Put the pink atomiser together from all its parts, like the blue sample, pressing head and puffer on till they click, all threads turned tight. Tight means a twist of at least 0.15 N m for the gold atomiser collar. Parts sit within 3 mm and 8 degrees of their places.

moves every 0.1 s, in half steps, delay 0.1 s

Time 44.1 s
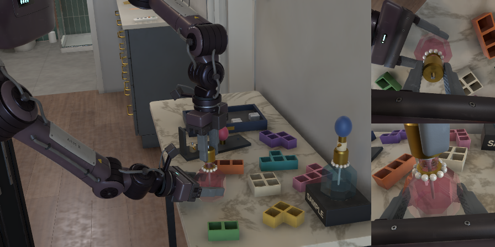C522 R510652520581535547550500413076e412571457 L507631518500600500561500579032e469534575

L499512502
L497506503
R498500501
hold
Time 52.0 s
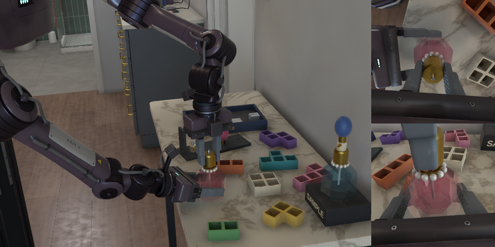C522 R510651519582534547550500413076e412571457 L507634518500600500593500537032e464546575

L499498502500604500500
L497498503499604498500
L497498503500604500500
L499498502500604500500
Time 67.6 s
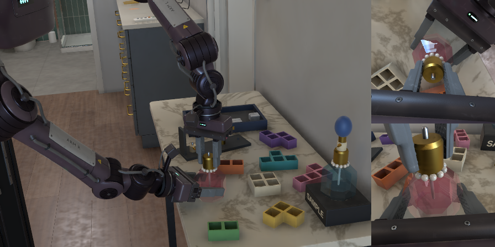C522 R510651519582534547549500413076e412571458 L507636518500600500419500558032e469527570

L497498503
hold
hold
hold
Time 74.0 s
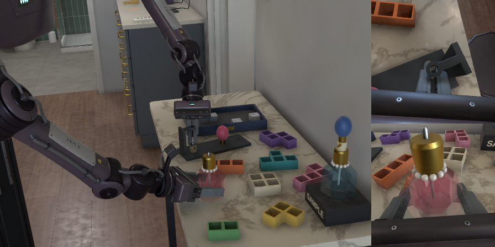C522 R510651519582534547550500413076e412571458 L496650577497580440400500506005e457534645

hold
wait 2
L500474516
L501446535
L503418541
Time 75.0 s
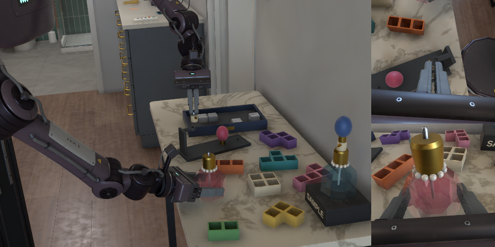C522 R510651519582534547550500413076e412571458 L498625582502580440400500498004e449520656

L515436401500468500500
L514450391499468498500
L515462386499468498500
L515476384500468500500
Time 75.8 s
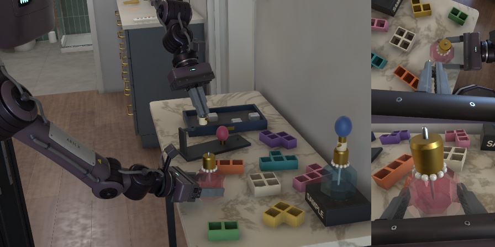C522 R510651520582534547550500413076e412571458 L506611534530580448413500450004e464522639

L510520406500474500500
L506530438500482500500
L501536473
L498524494
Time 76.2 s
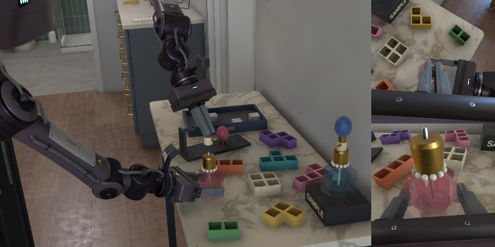C522 R510651519582534547550500413076e412571458 L508616516538580453422500437004e471529620

L499508502
hold
hold
L498500501500498500500
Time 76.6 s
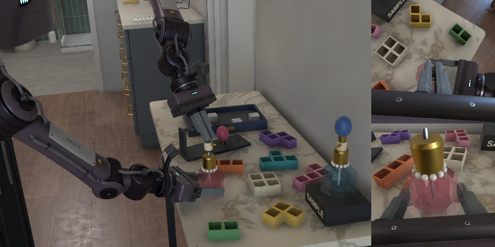C522 R510651519582534547550500413076e412571458 L508619516538580453422500437004e471531618

hold
L500500500
L500504500
L500510500
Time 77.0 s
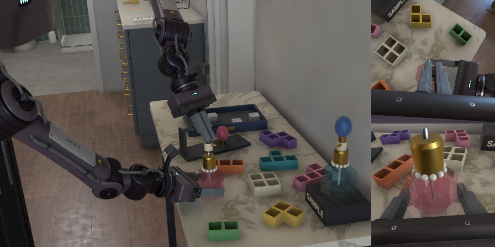C522 R510651519582534547550500413076e412571458 L508619516538580454423500437004e471531618

L498514501
L497516503
L497518503
L495522505
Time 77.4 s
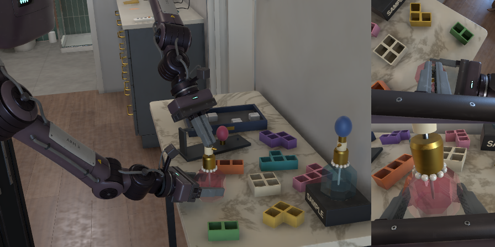C522 R510651519582534547550500413076e412571458 L508622516538580453423500437005e471533617

L496524507
L494526508
hold
hold
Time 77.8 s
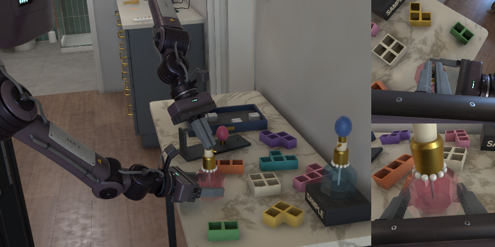C522 R510651519582534547550500413076e412571458 L508623516539579452423500437005e471534617

L497512505
L498504501
L498500501
L498496501
hold
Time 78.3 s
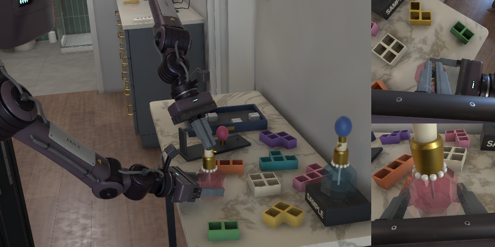C522 R510651519582534547550500413076e412571458 L508623516538580453423500437005e471534617

hold
L498498501
L498500501500500500517
L498502501
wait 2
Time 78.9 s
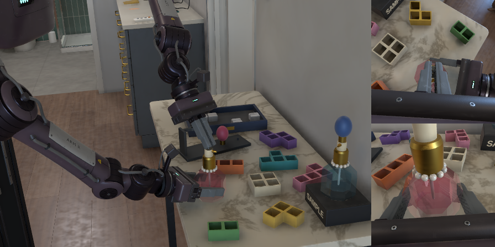C522 R510651519582534547550500413076e412571458 L508623516538580453423500437005e471534617

hold
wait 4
L499498502
hold
L499498502
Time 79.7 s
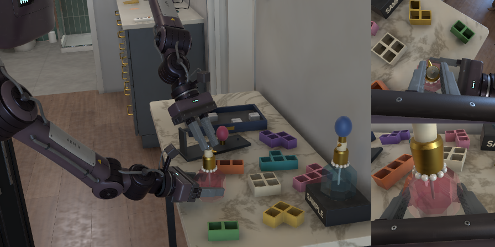C522 R510651519582534547550500413076e412571458 L508624516538580454423500437022e471534616

hold
hold
L498470509
L498446523500500500506
L502460562502494501500
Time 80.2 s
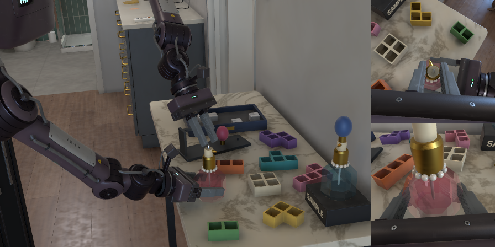C522 R510651519582534547550500413076e412571458 L508619517538580453423500437022e471532618

L505490598503488503511
L506508616503488503500e472480574
L505518619503488503511
L504522617503488503500
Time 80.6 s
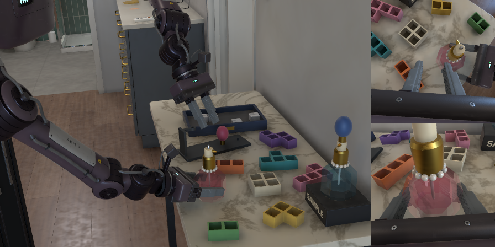C522 R510651519582534547550500413076e412571458 L509617539540582458428500431038e467527632

L504526615505488505505
L506528614505488505500
L504530615503488503505
L504532615503486503500
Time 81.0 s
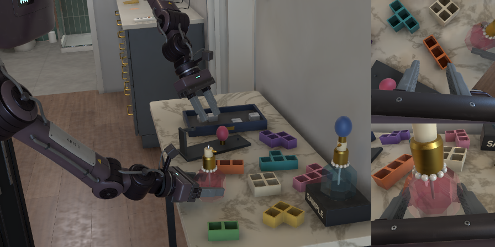C522 R510651519582534547550500413076e412571458 L511623564541584465435500424048e457525647

L503534613503486503504
L507536604503488503500
L505536590503490503500e483496515
L511538555503494503500
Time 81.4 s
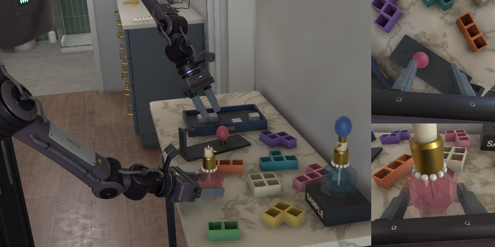C522 R510651519582534547550500413076e412571458 L512631588542586470442500418052e447524657

L516536521
L508524500
L501504498
hold
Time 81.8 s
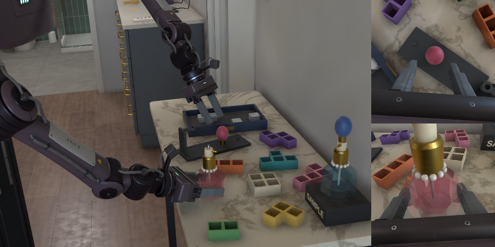C522 R510651519582534547549500413076e412571457 L514638593541587472443500418052e449526655

hold
hold
L498500499500498500500
L503508495500498500497
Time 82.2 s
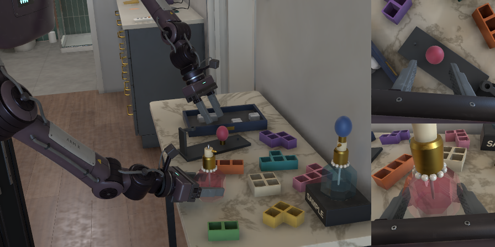C522 R510651519582534547550500413076e412571458 L514638593541587472444500417052e449526655

L511524487
L516536481
L518540481
L517538485
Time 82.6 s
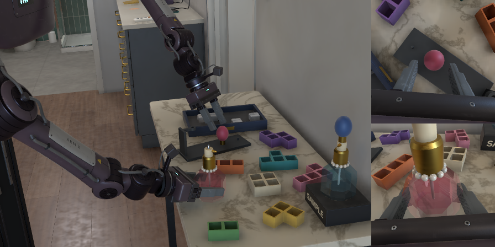C522 R510651519582534547550500413076e412571458 L517644590541587472444500417049e452529651

L515534488
L512524491
L503510495
hold
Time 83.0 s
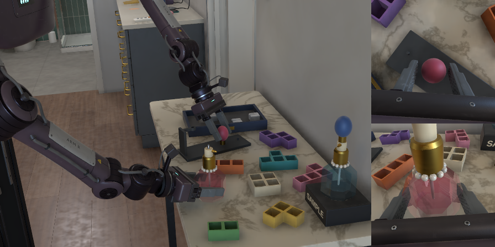C522 R510651519582534547550500413076e412571457 L520651588541587472444500417049e456534645

hold
hold
L500498500499500498477
hold
hold
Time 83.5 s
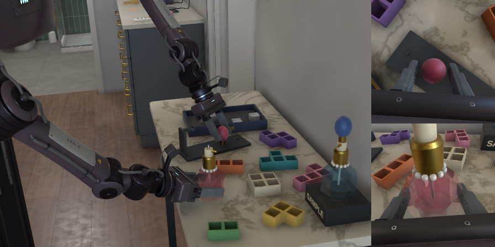C522 R510651519582534547550500413076e412571458 L520651588542586472444500417049e456535645

L498498499
hold
hold
hold
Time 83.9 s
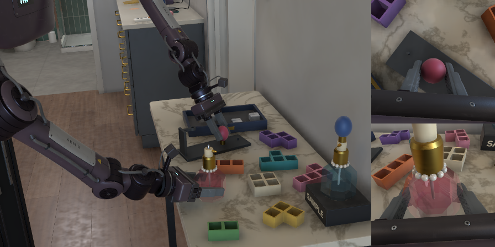C522 R510651520582534547550500413076e412571458 L520651588542586472444500417036e456535645

hold
hold
hold
L499498498
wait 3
L498466499
L495434491
L493422465
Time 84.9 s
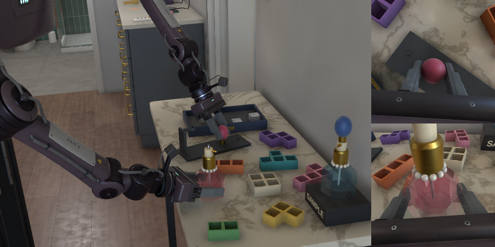C522 R510651520582534547550500413076e412571457 L520648588542586472444500417036e455533647

L486424433501502502500
L484430409502504501500e527480476
L481442395e537486461
L479448392500504500500
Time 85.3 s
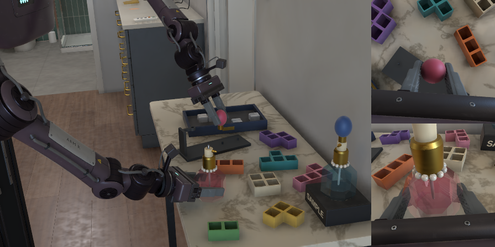C522 R510651520582534547550500413076e412571458 L518632575541587472443500418036e457527647

L479450392
L479452390500502500500
L478456388500504500500
L480458387
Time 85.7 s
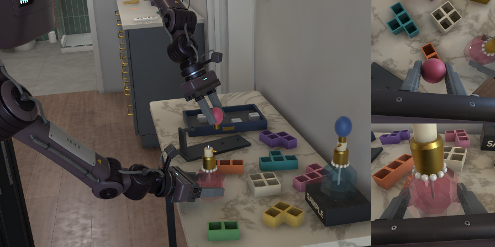C522 R510651520582534547550500413076e412571458 L514621551541587471441500419036e465526636

L481460389500502500500
L479464392500502500500e531498407
L480472402500504500500e524496411
L486496433
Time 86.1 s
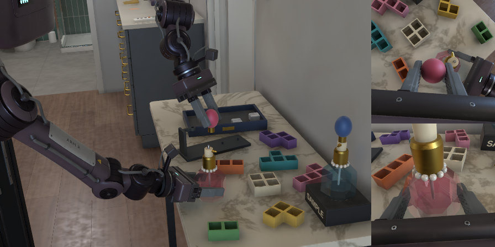C522 R510651520582534547550500413076e412571458 L510612526540587470440500420036e472527618

L491522467
L495522491
hold
L499498502
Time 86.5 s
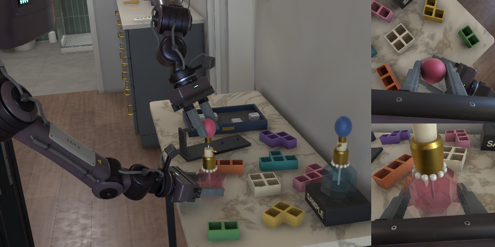C522 R510651520582534547550500413076e412571458 L508614516539587470439500421036e474528609

hold
hold
L499502502
L497506503
L497510503
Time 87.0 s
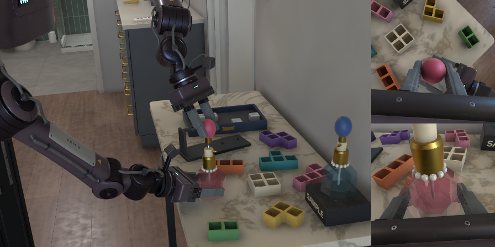C522 R510651520582534547550500413076e412571458 L508615516539587469439500421036e474529609

L499510502
L499510502
L496512501
L497516503
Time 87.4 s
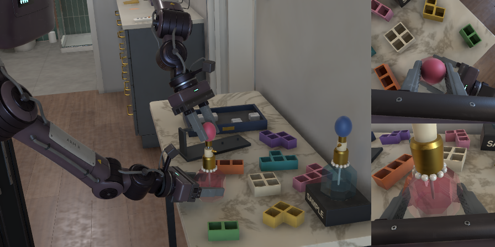C522 R510651520582534547550500413076e412571458 L508617517539587469439500421036e474530609

L495520505
L494522508
L494530510
L494530510
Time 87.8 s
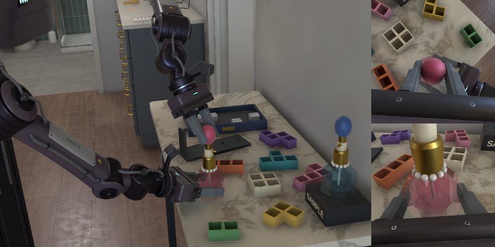C522 R510651520582534547550500413076e412571458 L508619517541586468439500421036e473531609

hold
hold
L497518505
L498506501
